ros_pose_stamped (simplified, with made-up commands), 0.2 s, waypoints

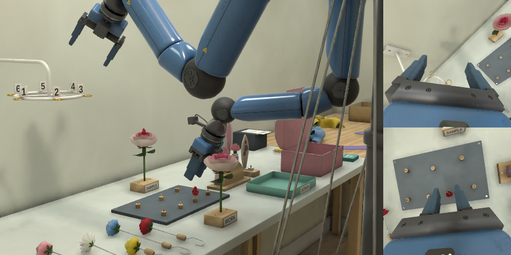R 478 -129 879, 47 -3 -88, -6 -100 0, 36. L 649 118 1245, 68 -14 -72, -67 -52 -53, 94. Base. Camera -385 1310 1296, 51 -84 -16, -86 -52 0
right_pose: {position: {x: 0.4780, y: -0.1289, z: 0.8787}, orientation: {x: 0.970, y: -0.027, z: 0.240, w: 0.008}}
right_gripper: {position: 0.0362}
left_pose: {position: {x: 0.6487, y: 0.1184, z: 1.2453}, orientation: {x: -0.797, y: 0.476, z: -0.351, w: 0.124}}
left_gripper: {position: 0.0940}
base: {forward: 0.0000, left: 0.0000, turn_left: 0.000}

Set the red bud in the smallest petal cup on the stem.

right_pose: {position: {x: 0.4778, y: -0.1283, z: 0.8765}, orientation: {x: 0.970, y: -0.027, z: 0.241, w: 0.008}}
left_pose: {position: {x: 0.6483, y: 0.1184, z: 1.2455}, orientation: {x: -0.797, y: 0.476, z: -0.351, w: 0.124}}
base: {forward: -0.0001, left: 0.0001, turn_left: 0.000}
